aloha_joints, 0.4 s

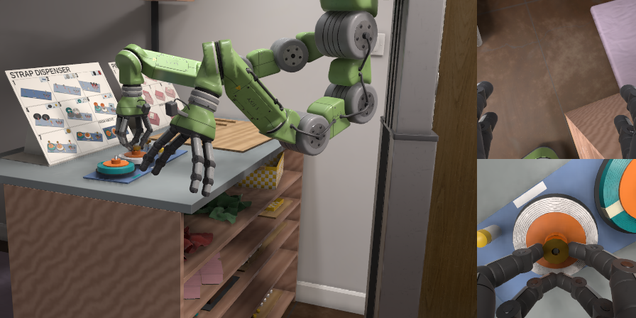R joints -17 64 -3 40 135 126 104, 679 -12 63, 1 0 -100, 67 75 1, 20, tips 18 -18 145, 18 18 146, -18 4 146, -18 -5 146. L joints 45 -12 68 75 130 135 -130, 425 542 132, 30 29 -91, 82 -57 8, 126, tips 18 74 147, 18 -74 147, -18 -74 147, -18 74 147. Torso joints 668. Base. Camera 182 1621 449, 10 -96 -24, -99 -11 3
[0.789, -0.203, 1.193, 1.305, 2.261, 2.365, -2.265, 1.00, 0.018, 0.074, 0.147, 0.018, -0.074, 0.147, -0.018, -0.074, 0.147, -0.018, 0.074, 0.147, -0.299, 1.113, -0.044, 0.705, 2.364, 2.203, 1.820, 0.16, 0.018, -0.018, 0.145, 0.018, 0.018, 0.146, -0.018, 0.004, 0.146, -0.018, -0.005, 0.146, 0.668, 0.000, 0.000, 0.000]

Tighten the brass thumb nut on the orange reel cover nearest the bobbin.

[0.789, -0.204, 1.193, 1.306, 2.261, 2.365, -2.265, 1.00, 0.018, 0.074, 0.147, 0.018, -0.074, 0.147, -0.018, -0.074, 0.147, -0.018, 0.074, 0.147, -0.297, 1.099, -0.038, 0.729, 2.345, 2.229, 1.941, 0.04, 0.019, 0.011, 0.129, 0.018, -0.026, 0.118, -0.018, -0.037, 0.112, -0.018, 0.036, 0.112, 0.668, 0.000, 0.000, 0.000]
